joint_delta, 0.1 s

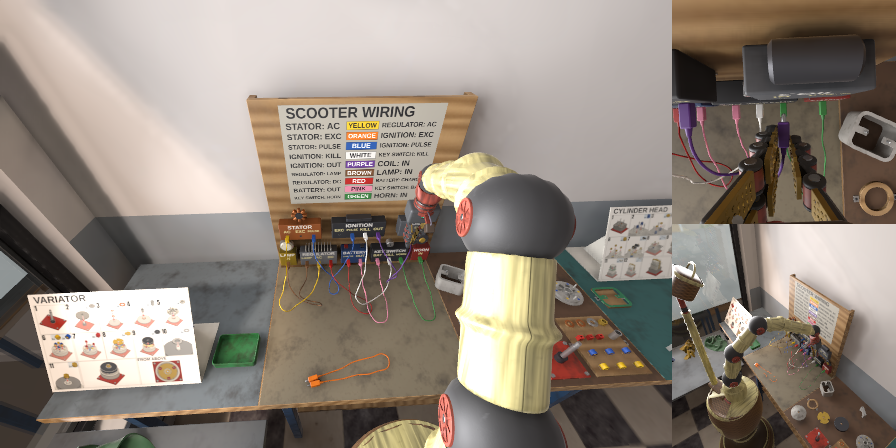R joints 25 13 22 85 2 50 -13, 622 -262 233, 18 -5 -98, -22 -97 1, 11. Torso joints 213. Base. Camera 59 166 864, 73 -20 -65, -27 -96 0

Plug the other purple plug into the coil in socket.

R500504499496501502497489
